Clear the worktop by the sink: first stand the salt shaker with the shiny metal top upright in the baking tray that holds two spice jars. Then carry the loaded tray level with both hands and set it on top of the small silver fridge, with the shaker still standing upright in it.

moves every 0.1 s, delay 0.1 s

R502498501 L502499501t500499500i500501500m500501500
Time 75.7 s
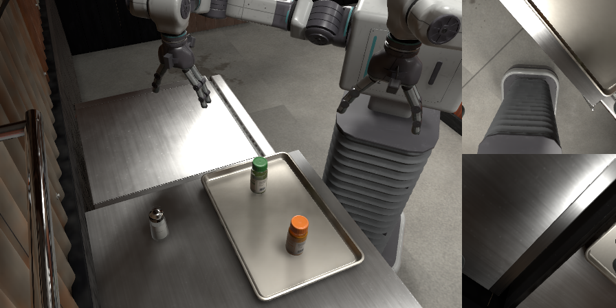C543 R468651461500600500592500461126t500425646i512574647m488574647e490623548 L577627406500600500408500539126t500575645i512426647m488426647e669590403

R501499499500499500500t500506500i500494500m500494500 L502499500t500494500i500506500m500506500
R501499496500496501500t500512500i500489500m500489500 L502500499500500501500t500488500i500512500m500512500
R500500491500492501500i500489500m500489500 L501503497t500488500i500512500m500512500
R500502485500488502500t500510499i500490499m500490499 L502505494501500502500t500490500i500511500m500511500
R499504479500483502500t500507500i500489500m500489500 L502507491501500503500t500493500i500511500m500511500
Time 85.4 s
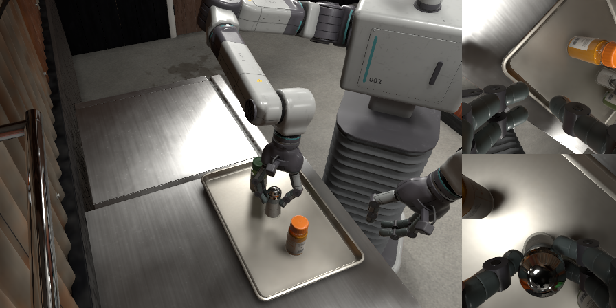C543 R528683397490597477409500541026t500478645i512520646m488524647e495609495 L576664367459589518418455535018t500518645i512483646m488483646e688624389

R503504501
hold
R501500502
hold
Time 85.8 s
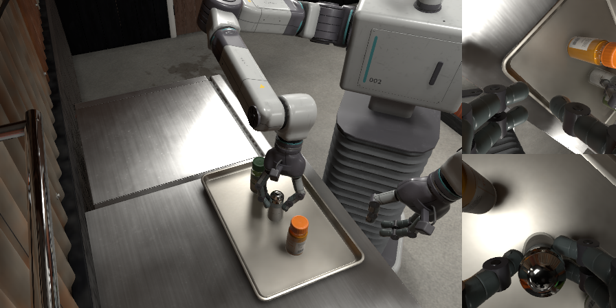C543 R529685397490597476408500540026t500478645i512520646m488524647e495609495 L576664367459589518418455535018t500518645i512483646m488483646e688623390

hold
hold
hold
hold
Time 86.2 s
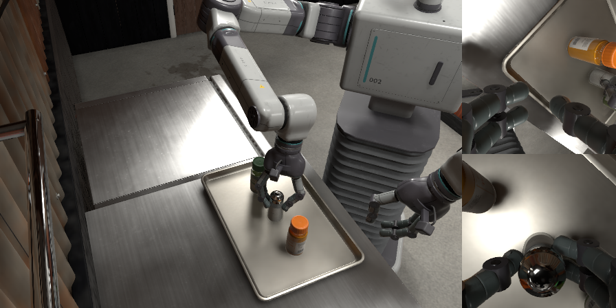C543 R529685397490597476408501540026t500478645i512520646m488524647e495609495 L576664367459589518418455535018t500518645i512483646m488483646e688624390

R500498501
hold
hold
hold
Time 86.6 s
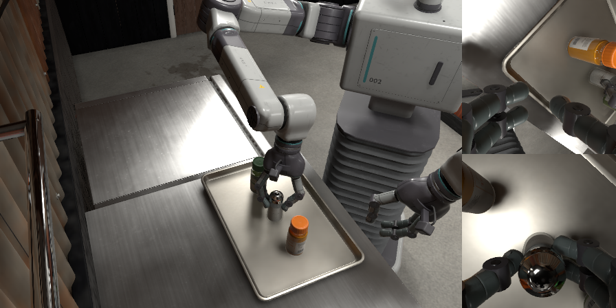C543 R528685397490597476408501540026t500478645i512520646m488524647e495610495 L576664367459589518418455535018t500518645i512483646m488483646e688624390

R501499501t500515495i500488496m500486496
Rt500499500i500499500m500499500
Ri500501500m500501500
Rt500499500i500502500m500502500
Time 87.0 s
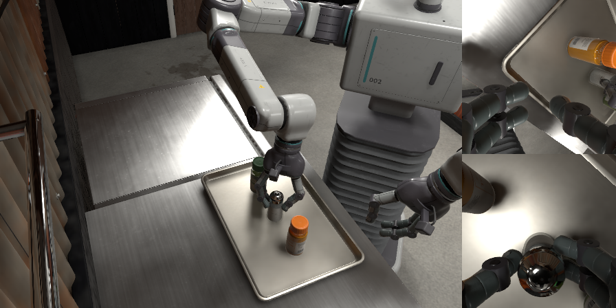C543 R528685397490597476408501540029t500476645i512521647m488524647e495610495 L576664367459589518418455535018t500518645i512483646m488483646e688624390

Rt500499500i500502500m500502500
Rt500498500i500503500m500503500
Rt500492500i500510500m500508500
Rt500490500i500510500
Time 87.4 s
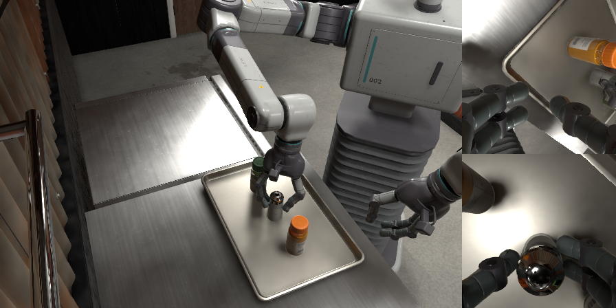C543 R528685398490597476408501540034t500474646i512524647m488527647e495610495 L576664367459589518418455535018t500518645i512483646m488483646e688624390

Rt500493500m500505500
hold
hold
hold
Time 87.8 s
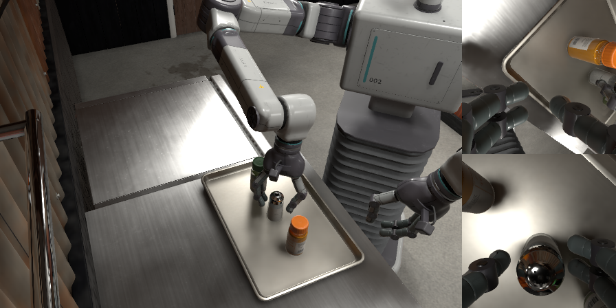C543 R528685398490597476408501540049t500466646i512533647m488533647e495610495 L576664367459589518418455535018t500518645i512483646m488483646e688624390

R501495501 L501499501
R502491503 L501500501
R503482505 L501502501
R504471507 L501504501
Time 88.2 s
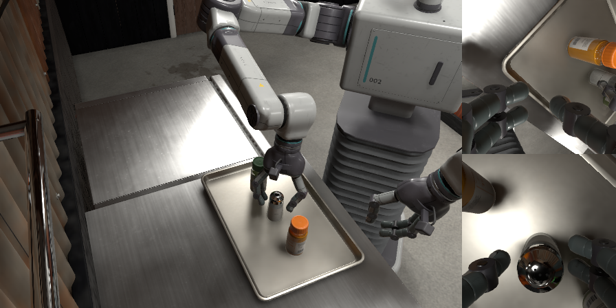C543 R529683398490597476408501540050t500466646i512533647m488533647e495609496 L576664367459589518418455535018t500518645i512483646m488483646e688624389

R502463510t500506500i500494500m500494500 L500506501
R499461513501500499500t500511500i500489500m500488500 L500508501
R489466517502500497500t500512500i500488500m500487500 L500511502
R475475521502499495500t500511500i500488500m500488500 L500513501500499501500
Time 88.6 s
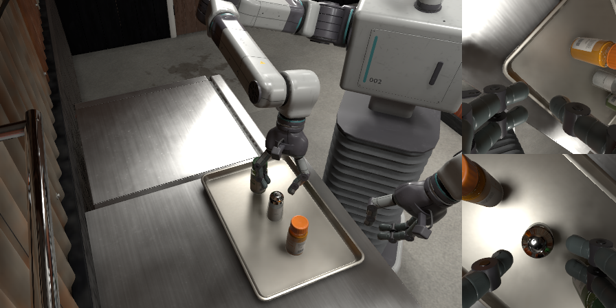C543 R529669402491597477408501540036t500473646i512527647m488526647e494606503 L576668367459589518418455535018t500518645i512483646m488483646e688626389

R462487524503499493500t500508498i500494498m500493498e490510530 L499514501
R454495526504499491500t500502500i500498500m500497500e490514532 L498514501
R451499527504499490500t500504499i500497499m500496499e492516528 L498515501
R449500528504499490500t500511496i500491498m500490497 L499515501
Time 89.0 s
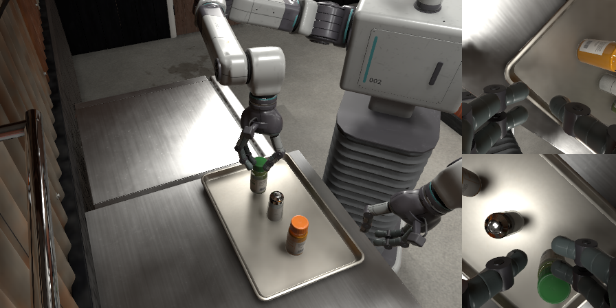C543 R512664413502598481408510539020t500481645i512519646m488518646e489612518 L575674367458589518418454535018t500518645i512483646m488483646e688629389

R449500528504499490500t500501500i500499500m500499500 L500515501
R449500527504499490500t500506498i500495499m500495498 L501514501
R454504525504499491500t500494503i500503502m500505502 L501514500
R464512520504499493500i500502501 L501512500
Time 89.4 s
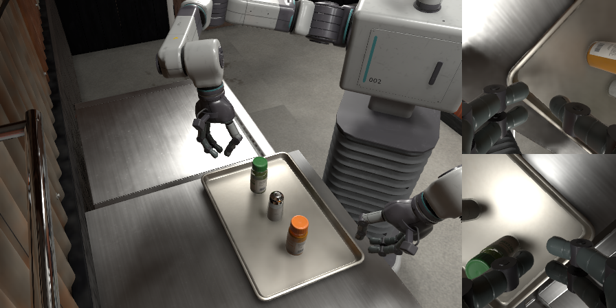C543 R491665424517597486410522538009t500487643i512514645m488513645e488618527 L574681367458589518418454535018t500518645i512483646m488483646e688632389

R476524514503500495500t500495502 L501511501
R491536506e498507498 L502509501
R501541502501500499500e499505496 L502508501
R505538500 L502505500
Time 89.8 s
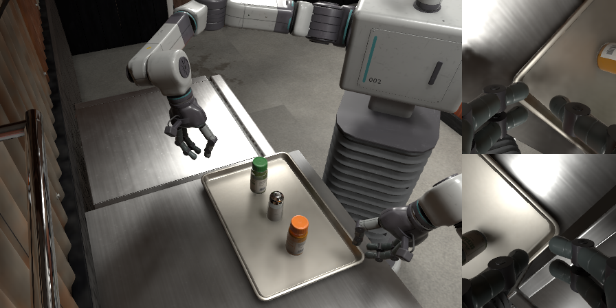C543 R482677429524597490412526539017t500482646i512517646m488516647e487622528 L574686367458589518418454534018t500518645i512483646m488483646e688634389

R504530500 L501503501
R503517500 L501501501
R502507500 L501500501
hold
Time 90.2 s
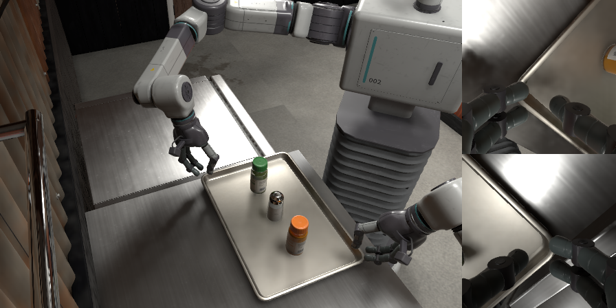C543 R483688428525596490412526539017t500482646i512517646m488517647e487624527 L574688367458589518418454535018t500518645i512483646m488483646e688635389

hold
hold
R501498501
L502499501
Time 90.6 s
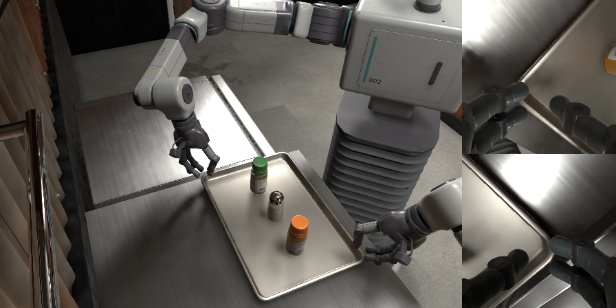C543 R483689428524596490412526539017t500482646i512517646m488517647e487624527 L574688367458589518418454534018t500518645i512483646m488483646e688635389

R502500502499500501500 L502501501
R502502502499499501500 L503503500
R502503502 L503504500500501501500
R502503502 L502505500
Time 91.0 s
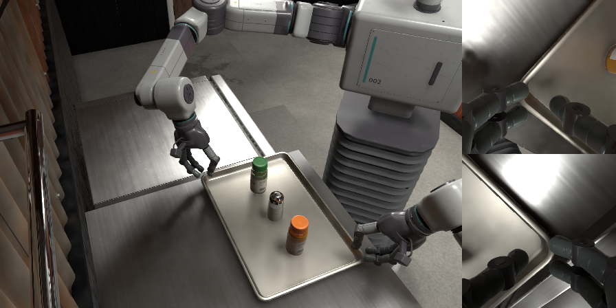C543 R483690429524597489411526538017t500482646i512517646m488517647e487624528 L574689367458589518418454535018t500518645i512483646m488483646e688636389

R502504501 L501505501
R501505501 L501505501
R501504501 L501504501
R501503501 L501504501
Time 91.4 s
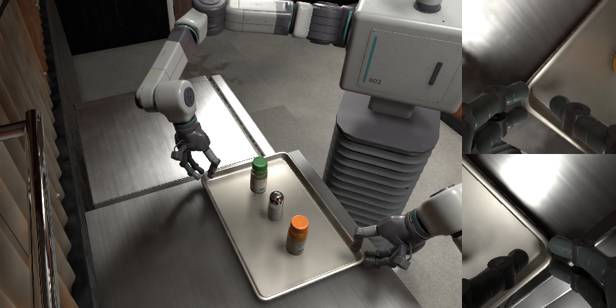C543 R483692429524597489411526538017t500482646i512517646m488517647e487625528 L574692367457589518419454535018t500518645i512483646m488483646e688637389

R502503501 L501503501
R502503501 L502503501
R501503500 L502503501
R501503500 L502503501
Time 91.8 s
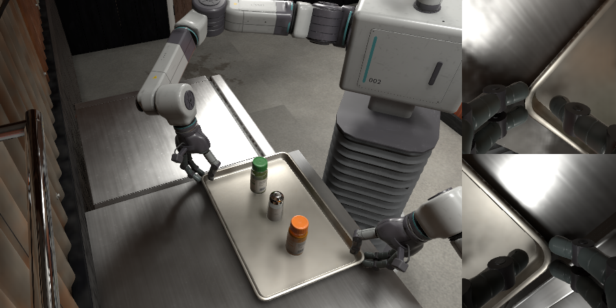C543 R483694429524597489411526538017t500482646i512517646m488517647e487625528 L574694367457589518419454535018t500518645i512483646m488483646e688638389

R501502501 L501503501
R502502501 L501503500
R502502501 L501502501
R502503501 L501502501
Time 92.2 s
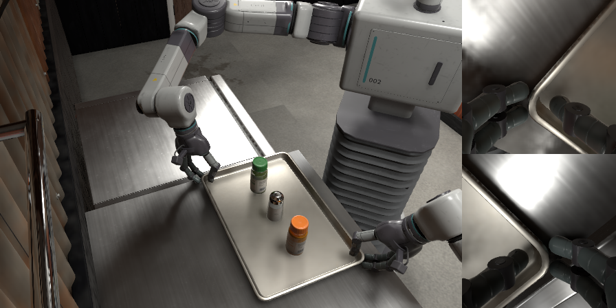C543 R483696429524597489411526538017t500482646i512517646m488516646e487625527 L574695367457589518419454535017t500518645i512484646m488484646e688639389

R501498500 L501499500
Ri500501501m500502501 L501498500
hold
Lm500498501
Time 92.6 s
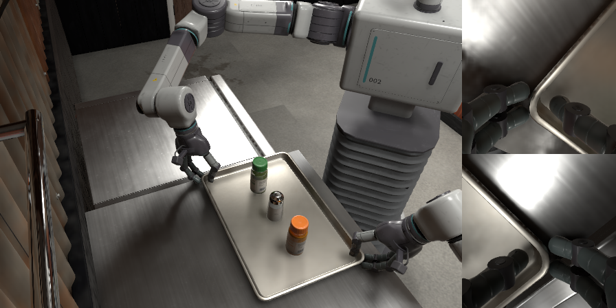C543 R483696429524597489411526538017t500482646i512516646m488516646e487625527 L574695367457589518419454535017t500518645i512484646m488484646e688639389

Li500498501
Rm500502500 Li500499501
R502499501 L501499501
R505500500i500501500 L497500503
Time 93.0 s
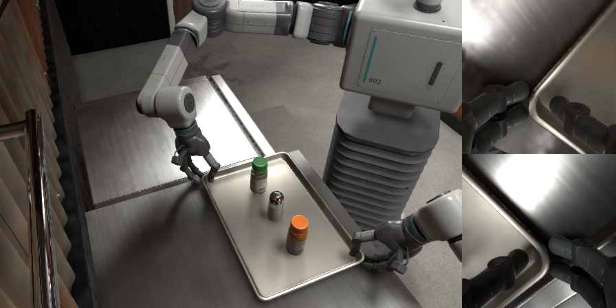C543 R483696429524597489411526538017t500482646i512516647m488516646e487625527 L574695367457589518419454535017t500518645i512483647m488483647e688639389

R506500499t500504500i500496500m500497500 L495501504t500496500i500504500m500503500
Rt500505500i500495500m500496500 Lt500495500i500506500m500505500
R503500500t500505500 Lt500495500i500501500m500502500
Rt500505500i500501500m500496500 Lt500495500m500499500
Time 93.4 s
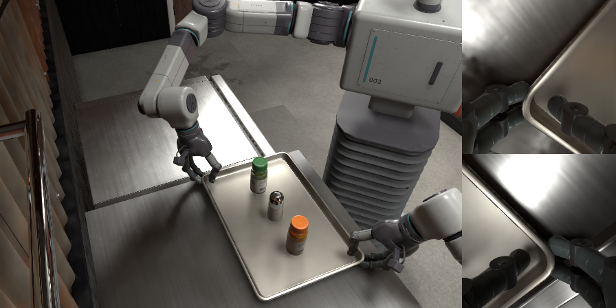C543 R484696429524597489411526538011t500486646i512514647m488514646e487625527 L573696367457589518419454535011t500514646i512486647m488485647e687639389

Rt500505500i500501500m500501500 Lt500495500
Rt500505500 Lt500495500
Rt500505500 Lt500495500
Rt500502499i500499500m500499500 Lt500499499i500502500m500501500
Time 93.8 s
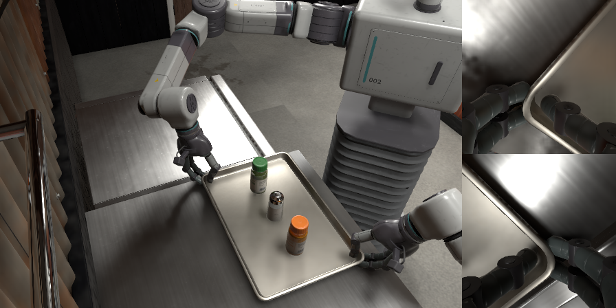C543 R485696429524597489411526538006t500491646i512514646m488514646e487626527 L573696367457589518419454535007t500509646i512485647m488485646e687639389

Rt500512493i500490496m500490496 Lt500492496i500508498m500507498
Rt500521486i500481492m500481492 Lt500483490i500516494m500515494
Rt500526483i500477489m500477489 Lt500475483i500523489m500522490
Rt500524485m500479490
